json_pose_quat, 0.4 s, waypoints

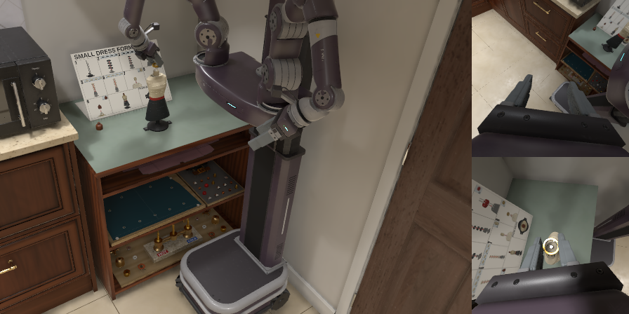R 136 -473 1111, -58 -20 -79, -34 94 1, 31. L 252 331 1234, 42 -58 -70, -82 -58 -1, 69. Base. Camera 941 1085 1884, -52 -63 -58, -80 59 7
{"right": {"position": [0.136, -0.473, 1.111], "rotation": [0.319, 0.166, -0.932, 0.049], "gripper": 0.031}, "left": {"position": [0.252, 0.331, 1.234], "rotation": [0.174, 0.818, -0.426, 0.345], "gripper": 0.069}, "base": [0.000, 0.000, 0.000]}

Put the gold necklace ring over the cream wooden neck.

{"right": {"position": [0.136, -0.473, 1.100], "gripper": 0.000}, "left": {"rotation": [0.174, 0.818, -0.426, 0.346]}}
